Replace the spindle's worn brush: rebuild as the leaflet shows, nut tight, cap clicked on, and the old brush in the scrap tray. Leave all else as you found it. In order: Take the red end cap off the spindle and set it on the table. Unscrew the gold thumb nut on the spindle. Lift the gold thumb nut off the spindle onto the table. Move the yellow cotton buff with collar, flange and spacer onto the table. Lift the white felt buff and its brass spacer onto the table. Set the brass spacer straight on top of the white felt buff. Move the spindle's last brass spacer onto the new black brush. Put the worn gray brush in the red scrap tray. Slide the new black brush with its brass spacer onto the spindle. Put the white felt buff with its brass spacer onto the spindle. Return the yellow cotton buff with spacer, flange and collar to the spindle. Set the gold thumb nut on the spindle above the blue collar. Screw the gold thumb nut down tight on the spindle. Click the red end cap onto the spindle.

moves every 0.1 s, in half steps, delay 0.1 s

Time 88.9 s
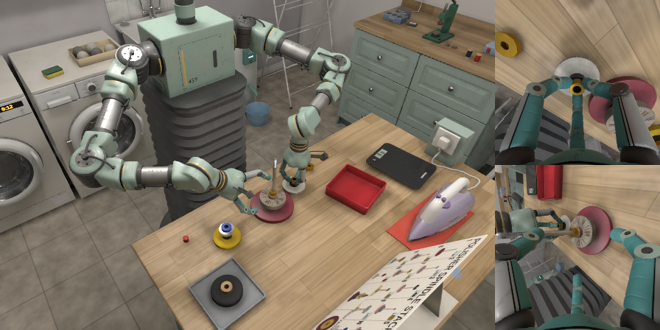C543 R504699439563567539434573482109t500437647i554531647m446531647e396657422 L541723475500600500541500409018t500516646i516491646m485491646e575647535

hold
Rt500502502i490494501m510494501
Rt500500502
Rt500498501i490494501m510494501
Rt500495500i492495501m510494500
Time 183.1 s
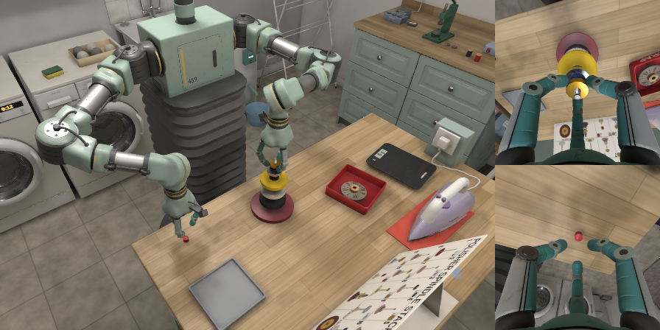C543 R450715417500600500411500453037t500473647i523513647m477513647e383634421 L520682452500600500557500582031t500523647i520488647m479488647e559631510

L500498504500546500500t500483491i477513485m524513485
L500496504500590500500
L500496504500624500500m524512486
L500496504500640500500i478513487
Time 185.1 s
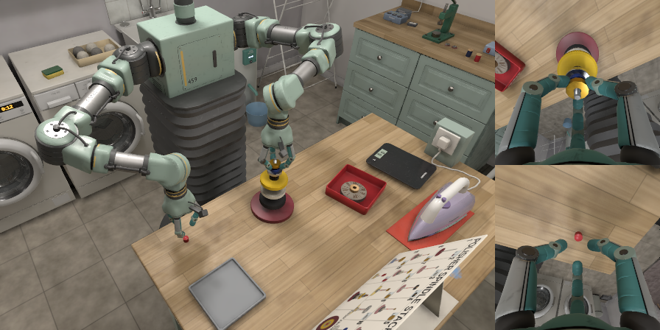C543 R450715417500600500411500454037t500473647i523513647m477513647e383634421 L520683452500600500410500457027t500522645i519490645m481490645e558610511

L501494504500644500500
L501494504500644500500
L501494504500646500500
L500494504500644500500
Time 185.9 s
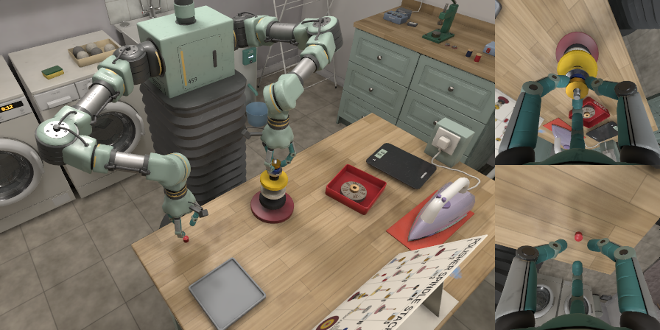C543 R451715417500600500411500453037t500473647i523513647m477513647e383634421 L521683452500600500465500594027t500521644i520490645m481489645e556606511

Lt500482491i473514483m526513484
Lt500485493i477512486m522511487
hold
Lm523511487
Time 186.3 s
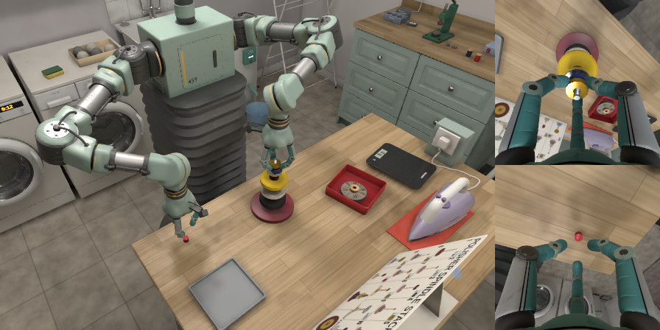C543 R451715417500600500411500453037t500473647i523513647m477513647e383634421 L521683452500600500479500598028t500522645i520489645m481489645e556606511

hold
hold
L498492505
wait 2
L498492505500498500500t500492496i488507494m512506494
Lt500500499i499500500m501500500
Lt500501500i501499500m499499500
L500494504500492500500t500502500i502499500m498499500
L500496504500454500500t500504500i503499499m498499499
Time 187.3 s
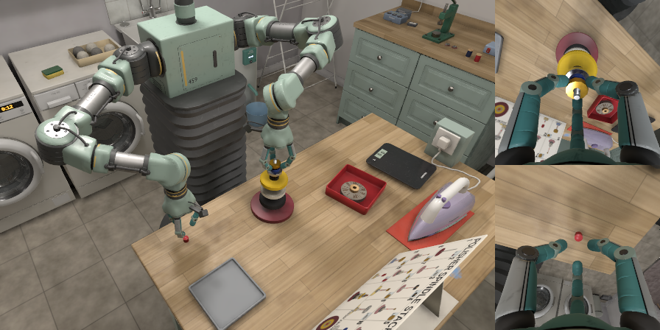C543 R450715417500600500411500453037t500473647i523513647m477513647e383634421 L520682452500600500478500598033t500523645i521488646m478487646e556605511

R501498502 L501498504500410500500t500507501i506497500m495497500
L501500504500374500500t500507501m494497500
L503500503498360501500t500505501i504497501
L501498504498356501500t500503501
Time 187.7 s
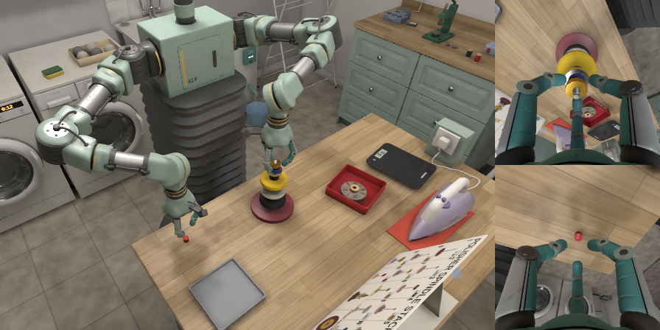C543 R450715417500600500411500453037t500473647i523513647m477513647e383634421 L520682452500600501433500575045t500530646i526485646m473484646e556607511

L501498504500356500500t500502501i502498501
L500496504500356500500
L500498504500356500500
L500498504500356500500
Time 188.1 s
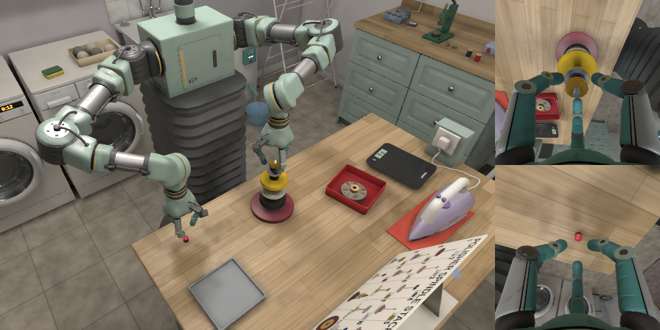C543 R451715417500600500411500453037t500473647i523513647m477513647e383634421 L520682452500600500400500500049t500533647i528484647m472484646e557609511

L500498504500356500500e506526498
L501498504500356500500
L501498504500356500500
L501498502500356500500
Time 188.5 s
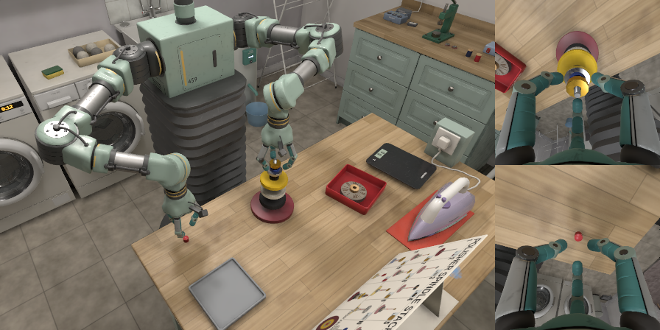C543 R450715417500600500411500454037t500473647i523513647m477513647e383634421 L521682452500600500433500426050t500533647i529483647m472484646e559613511

L499498503500356500500
L499498503499356498500
L500496504499356498500
L500498504500356500500
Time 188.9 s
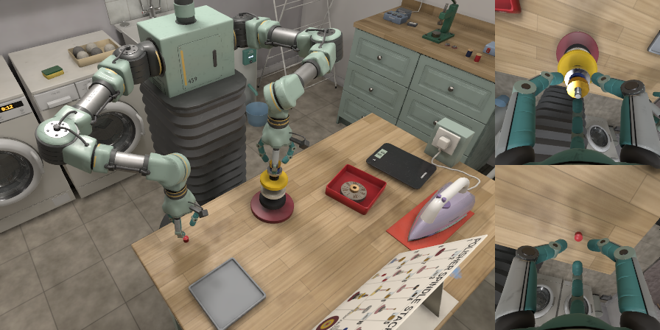C543 R451715417500600500411500453037t500473647i523513647m477513647e383634421 L520682452500600500510500401050t500533647i529483647m472484646e559616511

L500496504500356500500
L500498504500356500500e500536496
L501498504500356500500
L499498503500356500500
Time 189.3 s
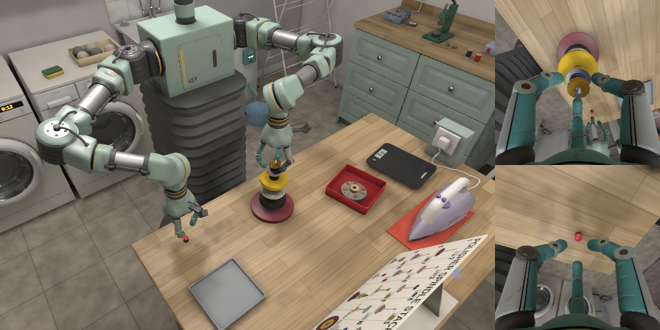C543 R451715417500600500411500454037t500473647i523513647m477513647e383634421 L520682452500600500581500441050t500533647i529483647m472484646e560621511

L501498502500356500500
L499498503500356500500
L500498504500356500500
L500498504500356500500
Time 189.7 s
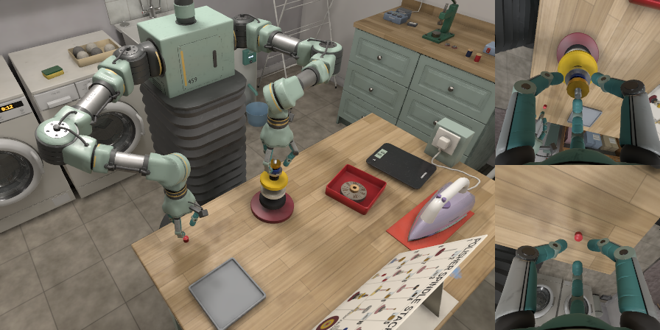C543 R450715417500600500411500453037t500473647i523513647m477513647e383634421 L520682452500600500598500521050t500533647i529483647m472484646e560626511

L501498504500364500500
L501498504500402500500
hold
hold
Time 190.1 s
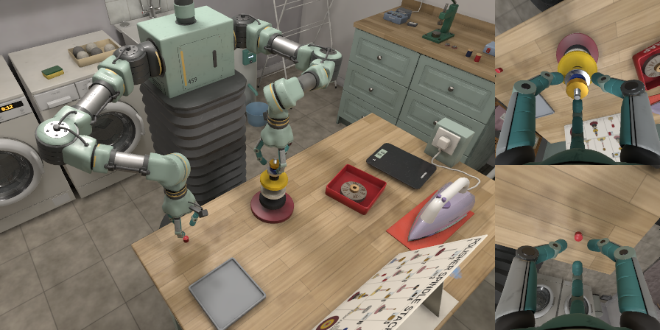C543 R450715417500600500411500454037t500473647i523513647m477513647e383634421 L521682452500600501560500580050t500533647i529483647m472484646e560630510

hold
L499498503500500500500
Lt500496500i496502500m503502501
Lt500488500i489506500m510505501
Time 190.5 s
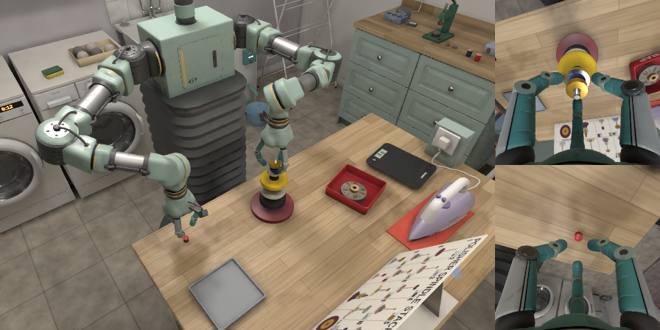C543 R450715417500600500411500454037t500473647i523513647m477513647e383634421 L520682452500600501557500582048t500532647i528484647m472484646e559630510

L500498504500502500500t500488500i489506500m510506500
Lt500497499i496503498m504502498
Lt500490495i486508492m515509492
Lt500482491i478513487m524514486
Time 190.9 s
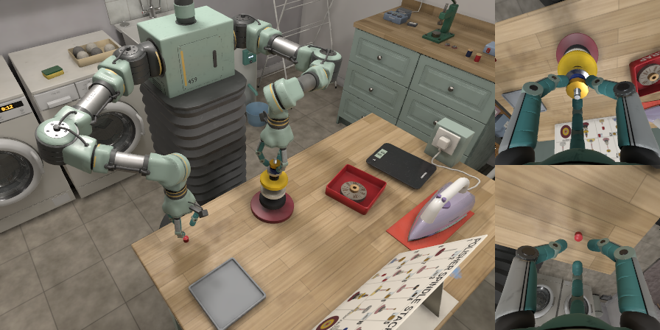C543 R451715417500600500411500454037t500473647i523513647m477513647e383634421 L520682452500600501558499581031t500523646i519488646m478488646e559630510

L500496504500508500500t500481491i477514487m526515486
L500494504498546501500i477513487m525514486
L500494504498590501500
L500494504498626501500t500482491i477514486m526512485
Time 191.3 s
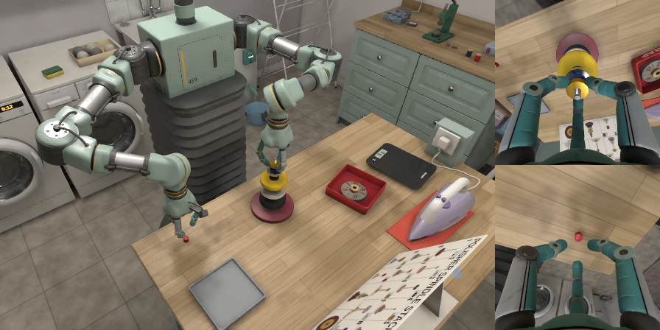C543 R451715417500600500411500453037t500473647i523513647m477513647e383634421 L520682452500600500574500568028t500521645i518489645m479490646e560629511

L500494504500640500500t500480490i476515485m528513484
L500496504500644500500
L500494504500644500500
L500494504500644500500t500478488i473517482m531515481
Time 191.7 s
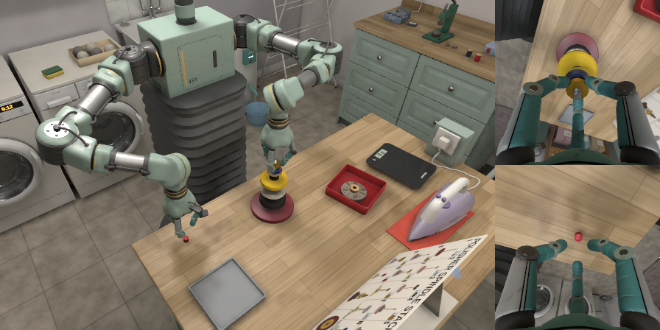C543 R451715417500600500411500453037t500473647i523513647m477513647e383634421 L521682452500600500600500492028t500521645i518489645m479490646e560623511

L498494505500644500500t500475486i470518479m533516478e498480501
L498494507500644500500t500474485i469519477m535517476
L498494507498644501500
L498494507500644500500m534516476
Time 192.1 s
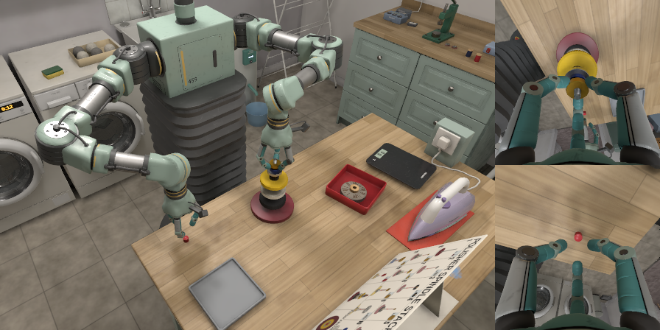C543 R451715417500600500411500454037t500473647i523513647m477513647e383634421 L521682452501600500561500421028t500521645i519490645m480490646e559619511

L498494507500644500500
L500494506500646500500
L500494506500646500500
L500494506500646500500
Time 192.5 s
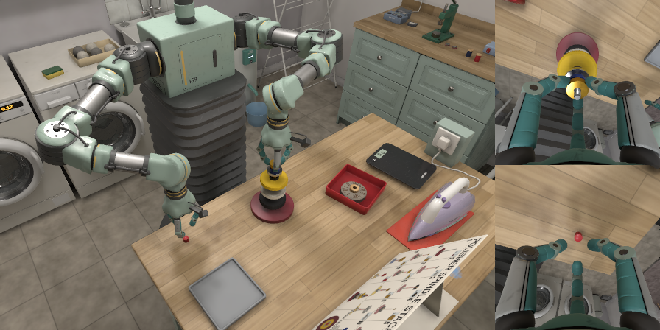C543 R450715417500600500411500454037t500473647i523513647m477513647e383634421 L520683452500600500481500402027t500521645i519490645m480490646e559614511

L500494506500644500500
L500494506500644500500
L500494506500644500500
L500494506500644500500
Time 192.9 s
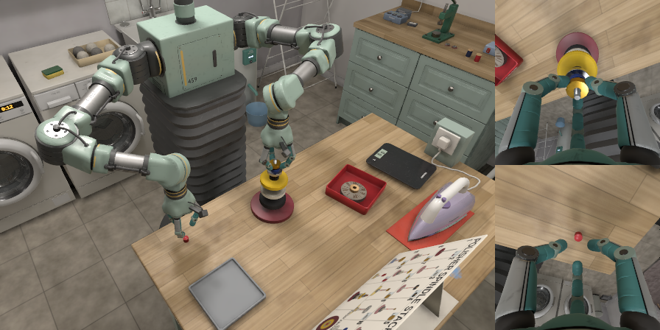C543 R450715417500600500411500454037t500473647i523513647m477513647e383634421 L520683452500600500414500448027t500521645i519490645m481490646e558611511

L500494506500644500500
L500494506500644500500
L500494506500644500500
L500494506500646500500
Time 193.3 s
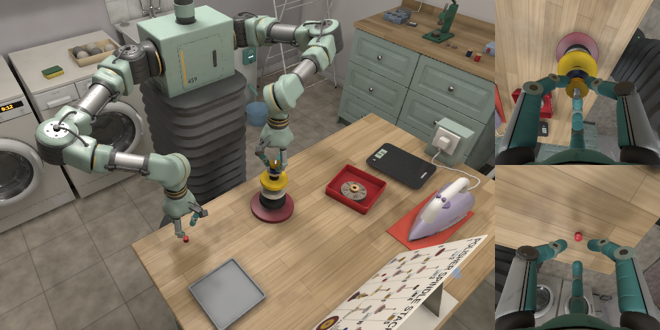C543 R451715417500600500411500453037t500473647i523513647m477513647e383634421 L520683452500600500404500529027t500521645i519490645m481489646e557608511

L500494504500646500500
L500494504500646500500
L500494504500636500500
L500494504500598500500
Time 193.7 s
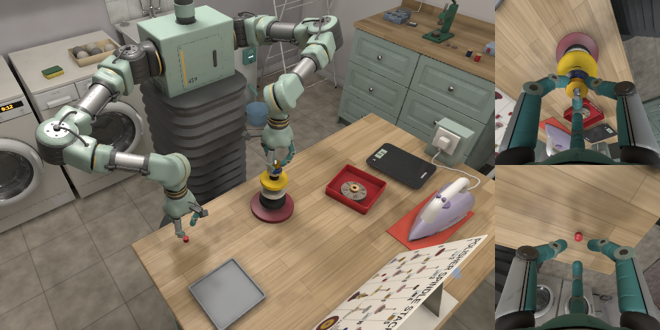C543 R451715417500600500411500453037t500473647i523513647m477513647e383634421 L520683452500600500458500591027t500521645i519489645m481489646e556605511

hold
Lt500477487i470517479m531516479
Lt500482491i476513486m524512486
hold
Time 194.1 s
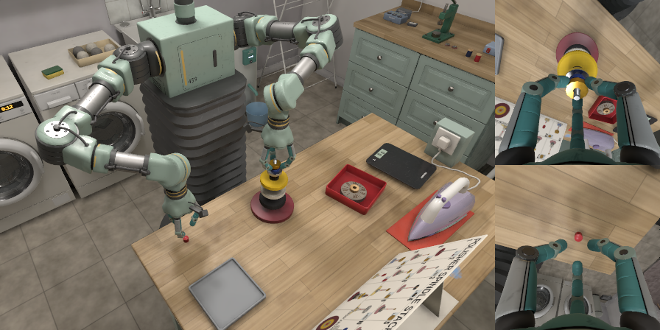C543 R451715417500600500411500453037t500473647i523513647m477513647e383634421 L520683452500600500479500598029t500521645i520489646m480488646e556605511

Lt500486494i482510490m519509490
Lt500495498i493504497m507503497
L500496504500498500500t500501500i501500500m499500500
Lt500502500i501499500m499500500
L500496504500490500500t500503500i502499500m498499500
L500496504500454500500t500504500i503499500m498499500
L501498504500410500500t500507500i507496500m493496500e503518497
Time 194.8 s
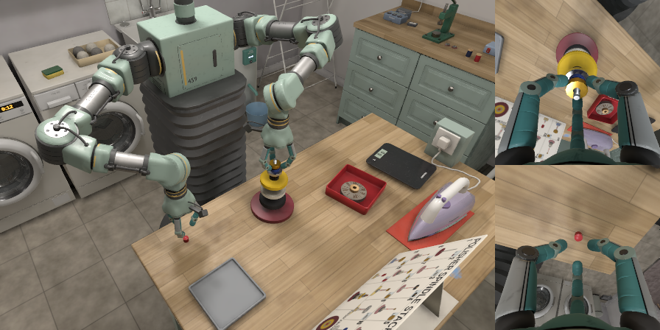C543 R450715417500600500411500454037t500473647i523513647m477513647e383634421 L520682452500600500472500596035t500525646i522487646m477487646e556605511

L501498504500376500500t500507501m494497500
L501500504500362500500
L501496504500358500500
L501498504500356500500t500501500
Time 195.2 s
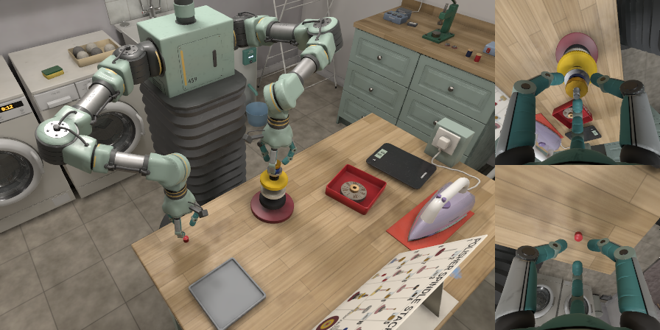C543 R451715417500600500411500454037t500473647i523513647m477513647e383634421 L520682452500600500414500552049t500532646i528484646m472484646e557608511

L500498504500354500500t500501500
L499498503500354500500
L500498504500356500500
L501496504500356500500
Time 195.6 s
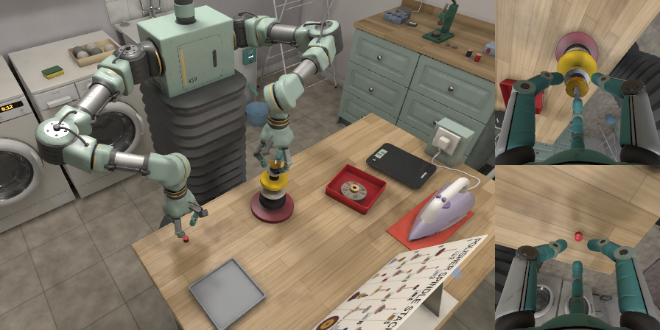C543 R450715417500600500411500453037t500473647i523513647m477513647e383634421 L520682452499600500405499470050t500533646i528484646m471484646e558610511

L501498504500356500500
L500498504500356500500e503526497
L499498503499356498500
L500498504500356500500
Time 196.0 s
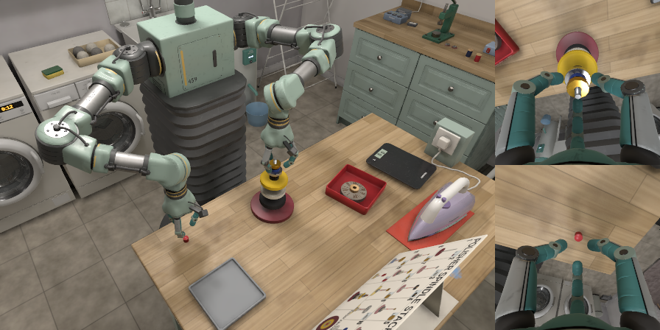C543 R450715417500600500411500454037t500473647i523513647m477513647e383634421 L520682452500600500458500409050t500533646i528484646m471484646e559613511

L499496503500356500500
L501496502500356500500
L500498504500356500500
L501498504500356500500
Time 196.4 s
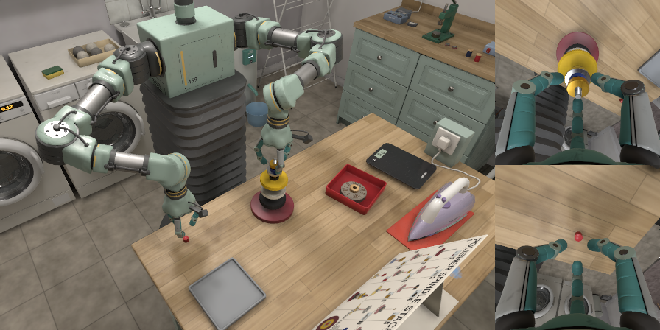C543 R450715417500600500411500453037t500473647i523513647m477513647e383634421 L520682452500600500540500408050t500533646i528484646m471484646e559617511

L500498504500356500500e500534494
L500498504500356500500
L500498504500356500500
L501498504500356500500
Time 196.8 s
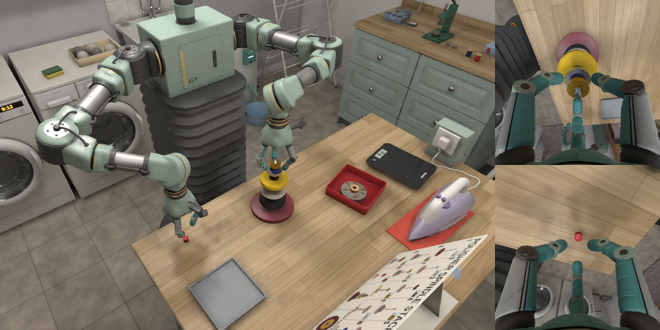C543 R450715417500600500411500454037t500473647i523513647m477513647e383634421 L520682452500600500595500469050t500533646i528484646m471484646e560622511

L501498504500356500500
L501498502500356500500
L499498503500356500500
L499498503500364500500
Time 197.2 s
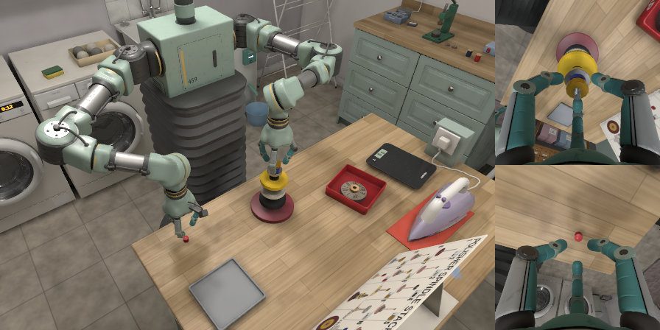C543 R450715417500600500411500454037t500473647i523513647m477513647e383634421 L521682452500600500587500550050t500533646i528484646m471484646e560627511

L500498504500402500500
L501498504500448500500
hold
hold
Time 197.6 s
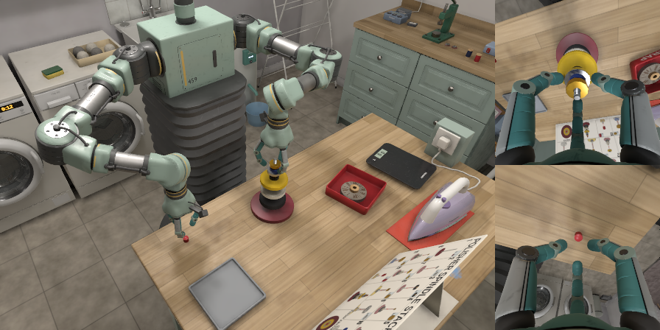C543 R450715417500600500411500453037t500473647i523513647m477513647e383634421 L521682452500600501558499581050t500533646i528484646m471484646e560630510

hold
L500498504500500500500
hold
Lt500492500i494504500m507504500
L499496503500502500500t500488500i491505500m510506500
Lt500488500i490505500m510506500
Lt500497499i496502499m504502499
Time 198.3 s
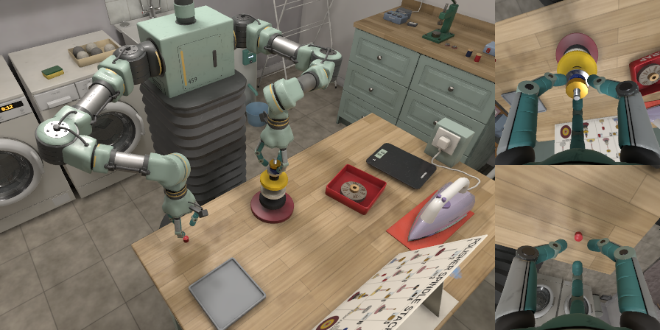C543 R451715417500600500411500453037t500473647i523513647m477513647e383634421 L521682452500600501558499581032t500523647i521488646m478488647e560630510

L500498504t500491495i488507494m514508493
Lt500483491i480512488m523513486
L500498504498526501500t500482491i478513487m524513485
L500496504498568501500
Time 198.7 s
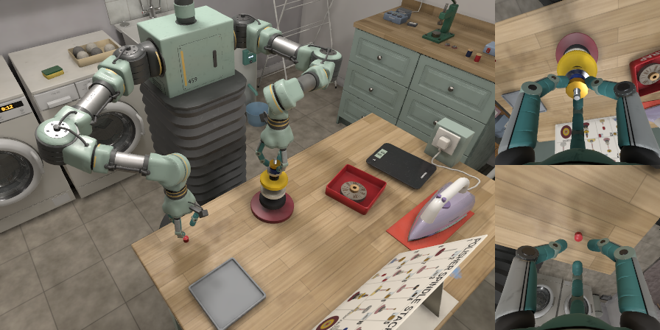C543 R451715417500600500411500453037t500473647i523513647m477513647e383634421 L521683452500600501560499580028t500521645i519489645m480490645e560630510

L500496504500610500500
L500494504500634500500t500482491i477514486m526512485
L500496504500642500500
L498494505500644500500i478514486e498472501
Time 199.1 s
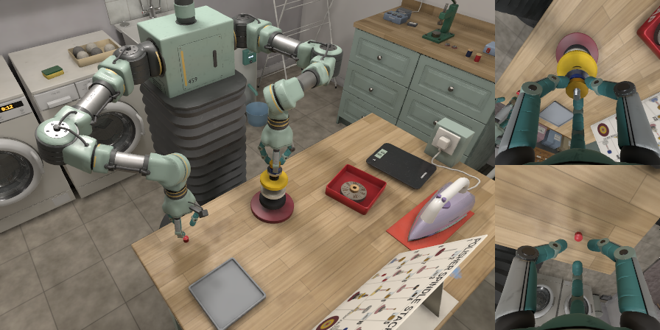C543 R451715417500600500411500454037t500473647i523513647m477513647e383634421 L521683452500600501597500523028t500521645i519489645m480490645e560625511

L498496505500646500500t500479489i475516483m529514482
L498496505500646500500t500476487i472517480m532516479
L498496507500646500500t500475486i470518479m533516477
L498494507500644500500
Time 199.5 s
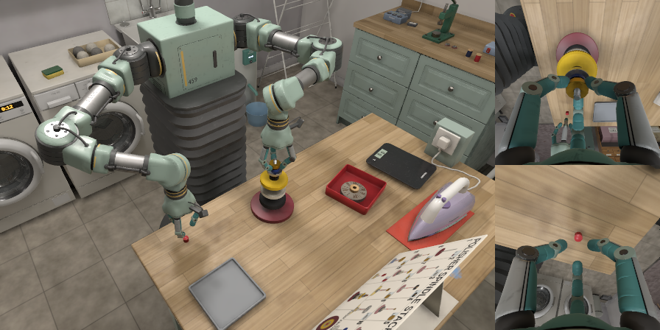C543 R451715417500600500411500454037t500473647i523513647m477513647e383634421 L521683452501600500582500443028t500521645i519489645m480490645e559620511

L500494506500644500500
L500494506500644500500
L500494506501644502500
L500494506500644500500
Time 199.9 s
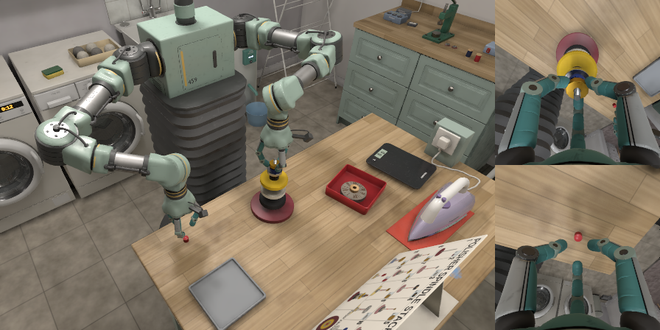C543 R450715417500600500411500454037t500473647i523513647m477513647e383634421 L520683452501600500512500401027t500521645i519489645m480491645e559615511

L500496506500644500500
L500496506500646500500
L500494506500646500500
L500494506500646500500
